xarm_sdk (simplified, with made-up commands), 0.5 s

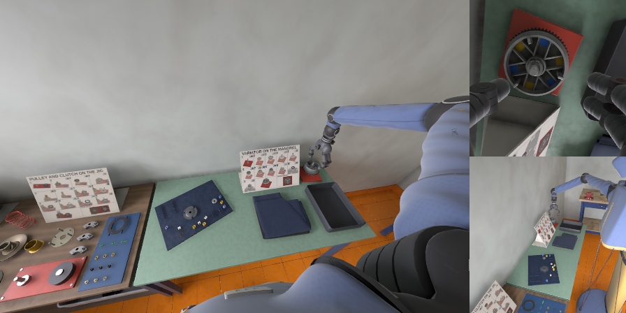R 707 -799 954, -1 -1 -100, -100 -5 1, 88, tips 0 -55 177, 15 55 178, -15 55 178. Base. Camera 137 -35 1735, 69 -21 -69, -29 -96 0
arm.set_servo_cartesian([707.5, -798.7, 953.8, 179.5, -0.5, -87.2])
arm.set_gripper_position(488)
arm.move_thumb(0.0, -55.3, 176.8)
arm.move_index(15.2, 54.6, 178.2)
arm.move_middle(-15.2, 54.8, 178.2)
base.move(0.0, 0.0, 0.0)

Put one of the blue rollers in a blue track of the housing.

arm.set_servo_cartesian([605.7, -729.4, 953.9, 179.6, 0.0, -75.4])
arm.set_gripper_position(307)
arm.move_thumb(0.0, -41.9, 166.8)
arm.move_index(15.2, 31.7, 159.8)
arm.move_middle(-15.2, 31.9, 159.9)
base.move(0.1, 0.1, 0.0)
